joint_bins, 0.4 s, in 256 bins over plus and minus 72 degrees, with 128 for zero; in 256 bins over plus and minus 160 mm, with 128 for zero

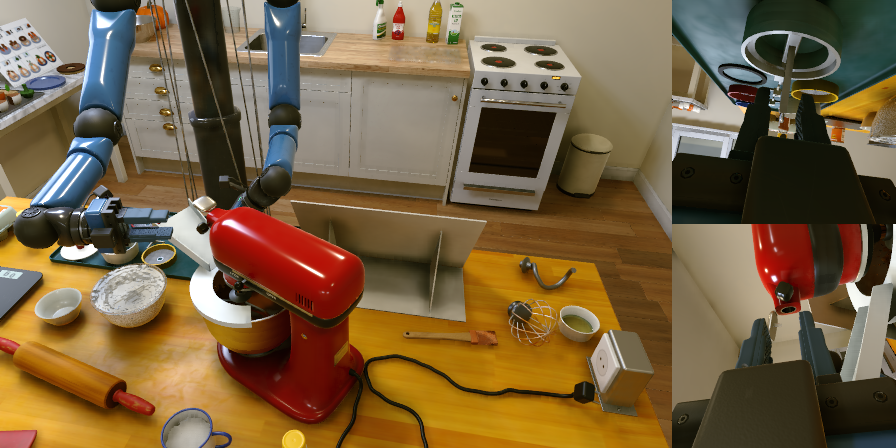R joints 20 45 43 89 -93 -1, 710 -202 315, 28 96 -2, -1 -1 -100, 29. L joints -20 18 76 45 -101 85, 439 -78 88, -37 -61 -71, 86 -51 -1, 27. Torso joints 838. Base. Camera 1471 -150 837, -75 29 -60, 35 94 1

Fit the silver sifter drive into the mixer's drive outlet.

128 128 128 128 128 128 78 126 130 112 127 138 119 72 128 128 128 128
